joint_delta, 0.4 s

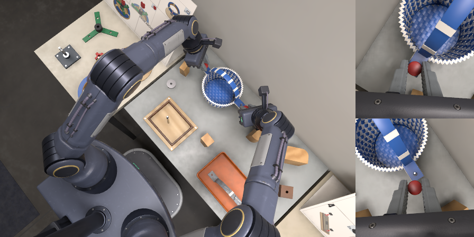R joints -11 46 -2 77 7 43 121, 610 -54 936, 22 41 -88, 88 -47 0, 20. L joints -19 53 -40 73 41 57 89, 621 170 907, 19 -36 -91, -88 -47 0, 20. Torso joints 498. Base. Camera 280 -59 1805, 14 15 -98, 75 -66 0

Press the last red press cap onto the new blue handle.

R483538496464501498515480 L500501500500500499500480
